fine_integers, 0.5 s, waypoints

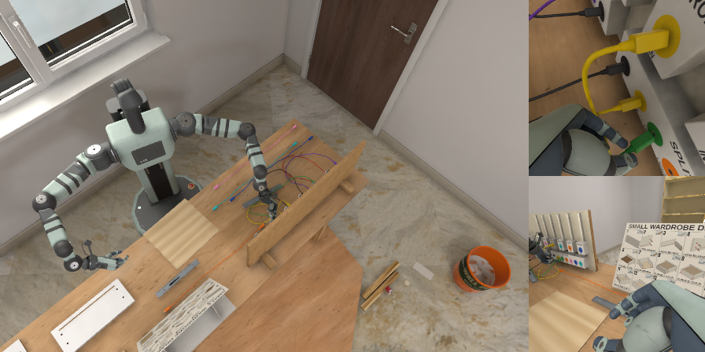R 503 -275 201, -38 69 -62, 87 49 1, 15, tips 12 21 104, 13 59 105, 5 37 62, -8 34 55. L 589 437 54, 78 -33 -53, 19 -68 71, 3, tips 13 -28 105, 13 -51 106, 5 -37 62, -8 -34 55. Base. Camera 1209 -30 1892, -41 26 -88, 46 89 5
50290,-27531,20113,-11616,-19907,-5752,1472,1211,2052,10401,1300,5897,10542,499,3672,6198,-844,3360,5532,58941,43683,5375,22104,6615,9895,252,1295,-2849,10483,1332,-5064,10627,549,-3658,6239,-819,-3412,5541,0,0,0

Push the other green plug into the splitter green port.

50278,-27539,20125,-11614,-19902,-5758,1470,1228,2059,10403,1292,5869,10537,482,3617,6174,-845,3359,5494,59318,43877,5466,22084,6613,9910,17,1345,-3664,10265,1463,-4171,10354,449,-3658,6239,-820,-3403,5509,6,0,-6
